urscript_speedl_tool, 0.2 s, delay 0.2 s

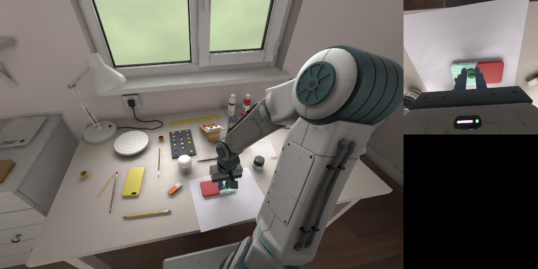R 87 635 391, 0 100 0, -98 0 -22, 19. Base. Head -11 42. Camera 1421, 0 67 74, 100 0 0

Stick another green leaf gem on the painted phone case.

speedl(in_tool([-0.001, 0.000, 0.036, 0.00, 0.00, 0.00]), a=5)
rq_move(232)
set_base([0.000, 0.000, 0.00])
set_head([0.00, 0.00])
